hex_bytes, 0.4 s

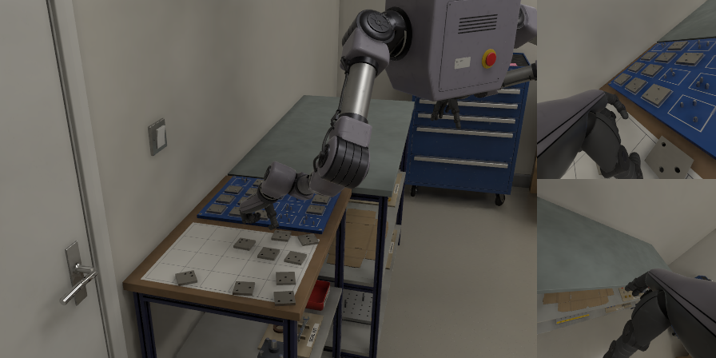R 635 613 1914, 0 100 0, -47 0 88, 96, tips 15 -12 123, 26 105 124, 5 106 125, -16 106 122, -40 102 103. L -38 767 1430, 11 99 11, 80 -2 -60, 37, tips 15 -11 115, 24 -82 116, 5 -43 74, -11 -40 66, -27 -38 59. Base. Camera 809, -1 40 92, 100 2 0

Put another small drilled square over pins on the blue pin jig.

8008008008008008000008008008008008008008008008008008008008008008004677A17708928234819D2800800800800800800800800800800800800800800800800800800
